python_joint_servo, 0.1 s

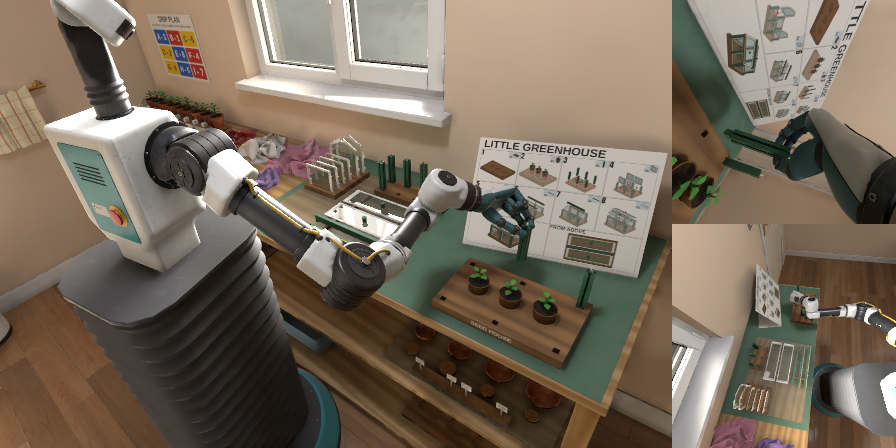R joints -3 55 90 -8 -58 10, 419 -677 944, -12 -83 -54, 99 -14 0, 13, tips 15 33 124, 23 61 125, 6 60 125, -10 42 56, -22 42 51. Torso joints 354. Base. Camera -419 -772 1555, 66 48 -58, 51 -85 -13
arm.servo_j([-0.055, 0.962, 1.578, -0.134, -1.009, 0.178])
arm.gripper.move(0.013)
arm.move_thumb(0.015, 0.033, 0.124)
arm.move_index(0.023, 0.061, 0.125)
arm.move_middle(0.006, 0.060, 0.125)
arm.move_ring(-0.010, 0.042, 0.056)
arm.move_little(-0.022, 0.042, 0.051)
torso.move(0.354)
base.move(0.000, 0.000, 0.000)

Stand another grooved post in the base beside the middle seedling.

arm.servo_j([-0.023, 0.886, 1.472, -0.221, -0.962, 0.193])
arm.gripper.move(0.001)
arm.move_thumb(0.016, 0.044, 0.121)
arm.move_index(0.023, 0.057, 0.124)
arm.move_middle(0.006, 0.055, 0.123)
arm.move_ring(-0.010, 0.042, 0.057)
arm.move_little(-0.021, 0.042, 0.051)
